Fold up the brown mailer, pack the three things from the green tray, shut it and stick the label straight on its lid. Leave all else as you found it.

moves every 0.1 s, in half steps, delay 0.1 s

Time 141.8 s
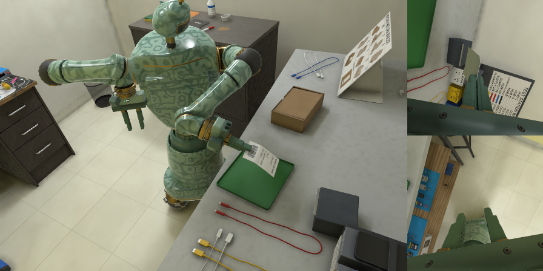C541 R419649439501598479400500494033e351604474 L515652403586531460528405487000e522611467

hold
B499500504
B499501512
B498502520
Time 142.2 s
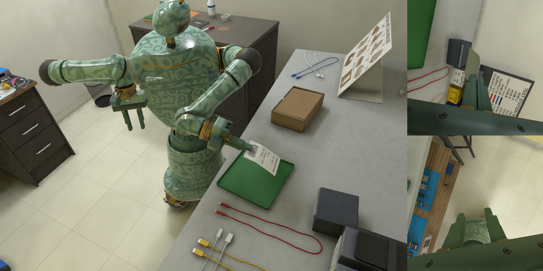C541 R420649439501598479400500493033e351604474 L516652404587531461528405487000e522611467

B496503529
B495504537
B494504545
B493505552
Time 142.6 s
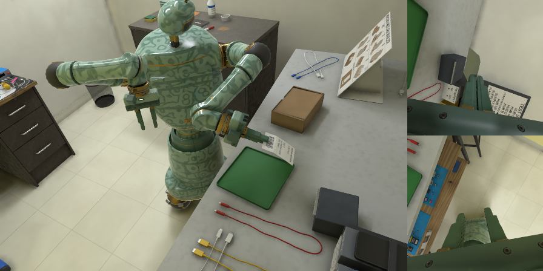C541 R434649439503598479401500483033e360604468 L533652413590531470529405490000e531611475

B493505559
B492506565
B491506570
B491507573
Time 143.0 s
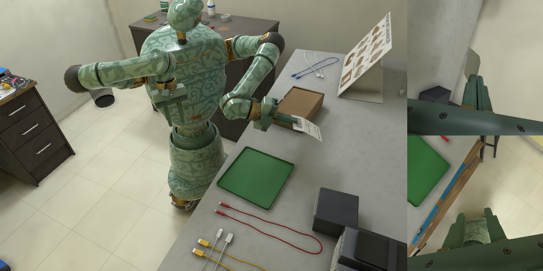C541 R459649441507598480406500466033e380604457 L561652434594531487531405495000e547611494

B490507577
B489507580
B489507582
B490507582
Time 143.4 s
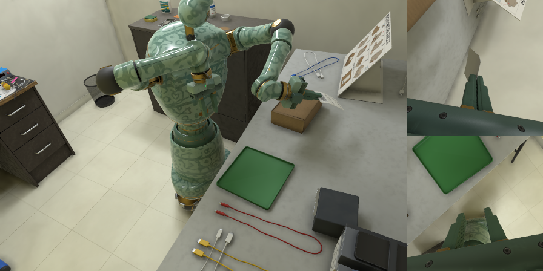C541 R490649452511598482417500445033e409604449 L591652469595531509531405502000e563611523

B490508582
B490508581
B490507579
B490506575
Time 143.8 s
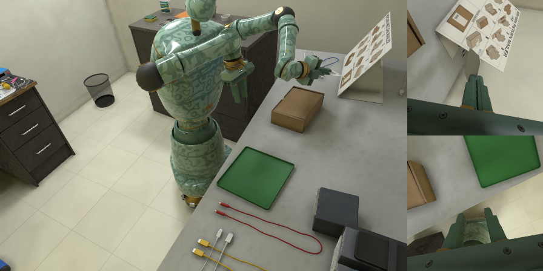C541 R519649470515598486433500426033e442604447 L613652512589531532530405510000e572611558

B490506571
B491506568
B492506562
B493506555
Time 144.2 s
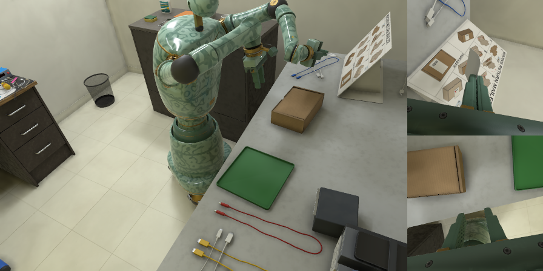C541 R539649492518598489450500413033e469604453 L622652552581531550527405516000e573611589

B494505548
B495504542
B496503534
B497502525
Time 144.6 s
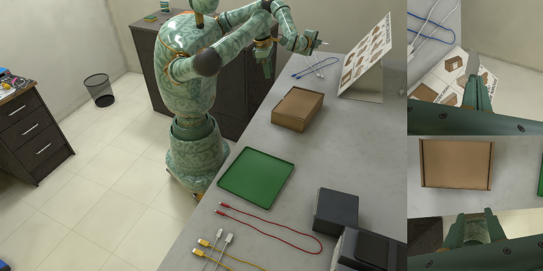C541 R550649508519598492463500407033e488604460 L624652579573531561524405520000e570611610

B498501517
B499501508
hold
hold
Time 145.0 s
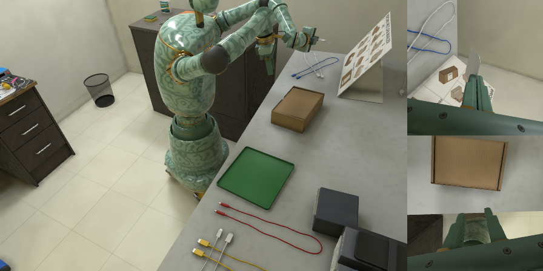C541 R553649513520598493467500406033e494604464 L623652587570531564523405521000e567611618

R513504493500504500500 L482502475498512502500
R527508484500508500500 L462506447498528504500
R538514477502510502500 L443510422498540506500
R546516473502512502500 L434514409498548506500
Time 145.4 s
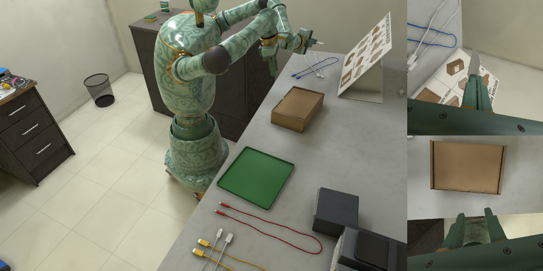C541 R557650510519598492463500407033e495605464 L618653579578533554528406518000e567610618

R550516472502514502500 L431514403498552506500
R552518472500514500500 L429514401496552506500
R552518470500514500500 L429514399498552502500e509540481
R550516470502514500500 L429514399498554500500e510546479
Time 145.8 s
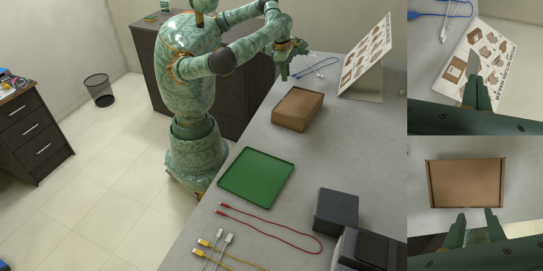C541 R568654504516598491454500411033e500607466 L603656558591537520536407508000e567612615

R550518470502516500500 L429516399498554500500e508550476
R550518472500514500500 L429514401498554498500e504548474
R552516472500514502500 L429514399498554496500
R550516472500514500500 L429514399496554494500
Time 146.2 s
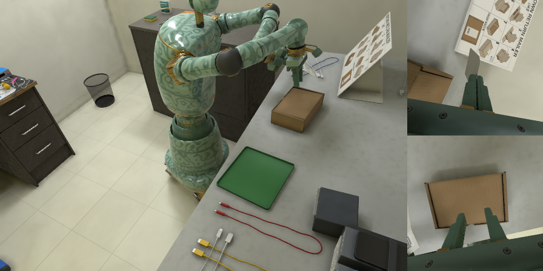C541 R579658497514599491445500417033e506610469 L588659536592536484536407494000e569622609

R542514477500512500500 L427516398497554492500
R531510482500508500500 L429514403497552490500
R517504491 L440512417497544490500
R504500498498502498500 L456508439497534492500
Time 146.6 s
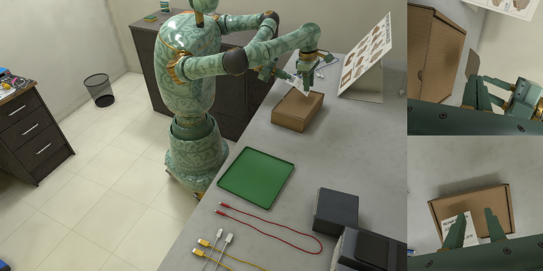C541 R588661492512599490438500421033e512613474 L573662515581530450526405485000e567629602

L476504468498520496500
hold
L498500500
hold
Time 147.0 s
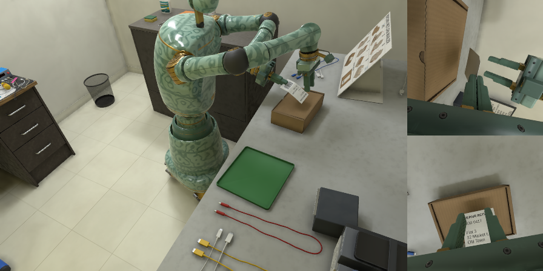C541 R588661492513599490438500422033e513613475 L569663509576527441521404483000e566629600

R498500500 L500502500
R494514502500500498500 L508524495496500498500
R492532503498500498500 L515548491494500496500
R494552504498500498500 L511560491493500491500
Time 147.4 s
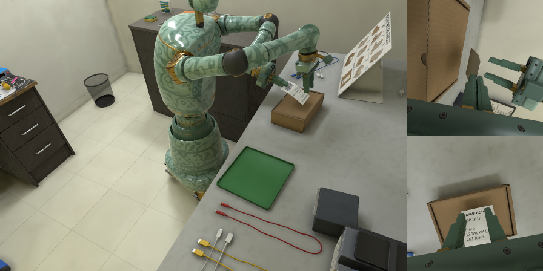C541 R587664492514598489438500422033e512613474 L570667508576526440520403484000e566631599

R498562502 L506558494493500489500
R498562500 L502546498495500492500
R498558502 L500534500496500496500
R498548502 L500522500
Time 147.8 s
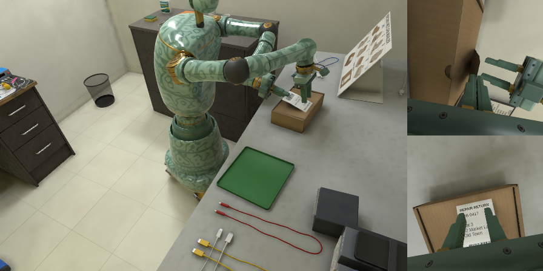C541 R587677492514598489438500422033e512620471 L572678507577518439514402489000e565640597

R500538500 L498512500
R500528500
R498520502 L500500502
R498514502
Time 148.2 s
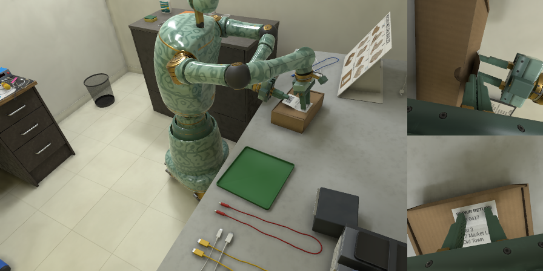C541 R587684492515598489438500422033e513625470 L572681506577518439514402489000e565642596

hold
hold
L500492500500500500515
L498488502
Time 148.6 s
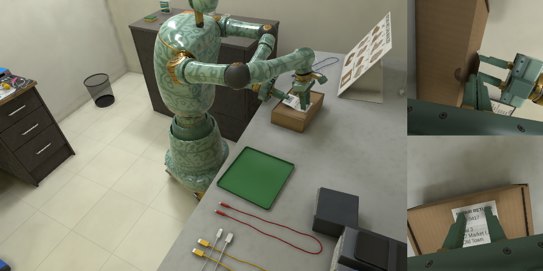C541 R587684492515598488438500422033e513625470 L572681507577518439514402489005e565642596

L491490507
L483494515
L468496526
R498510500 L460494531500500500515
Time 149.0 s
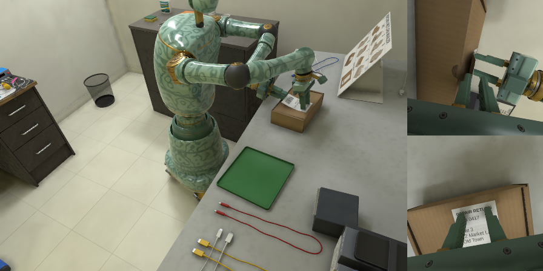C541 R587684493515598488438500422033e513625470 L569679509577518439514402489015e565642597

R498500500 L451480537506500506500
R494488504 L445466544511500515500
R470486522 L440458548515498517500
R447492540 L443458544515498515500
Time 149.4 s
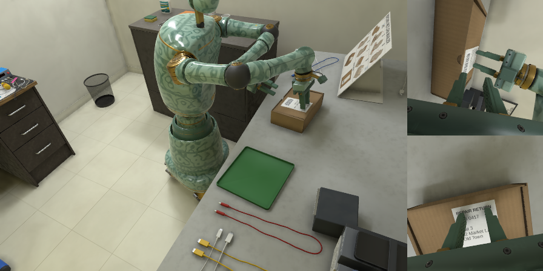C541 R586683493514598489438500422033e513624470 L558674517575527440521404484030e567644600

R460510529 L464472525509500509500
R485522511 L489490509
R500520502
R500510500 L500500500
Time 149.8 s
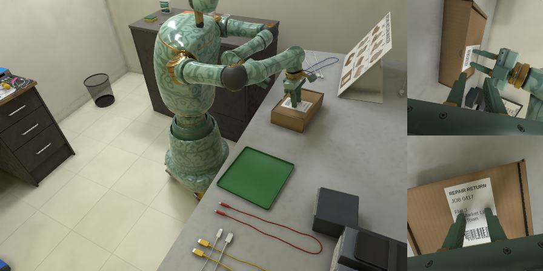C541 R579685498515598489438500422034e510624467 L552669522574534441526406479030e567643600

R500498500
R496486506
R470484526
R445492542
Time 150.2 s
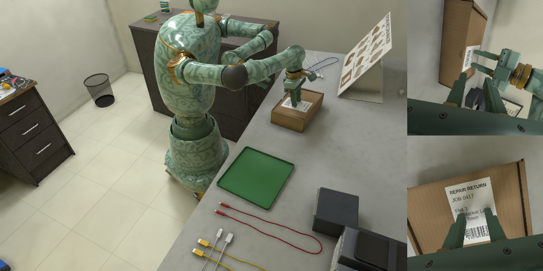C541 R578683499514598489438500422033e510624467 L552670522574534442527406479030e567644600

R458512531
R485524511
R498520502
hold
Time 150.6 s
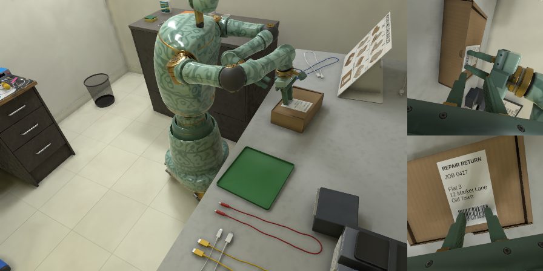C541 R572685505515598489438500422033e508624465 L552669522574534442526406479030e567643600

hold
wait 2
L502500502
hold
hold
